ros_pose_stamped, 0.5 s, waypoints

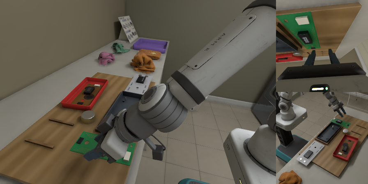R 622 217 934, 67 1 -74, -1 100 0, 44. Camera 478 432 1258, 17 -84 -52, -97 -24 7
pose: {position: {x: 0.6223, y: 0.2171, z: 0.9336}, orientation: {x: -0.004, y: 0.934, z: 0.003, w: 0.357}}
gripper: {position: 0.0441}

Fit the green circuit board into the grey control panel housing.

pose: {position: {x: 0.6080, y: 0.1645, z: 0.9337}, orientation: {x: -0.014, y: 0.939, z: 0.006, w: 0.343}}
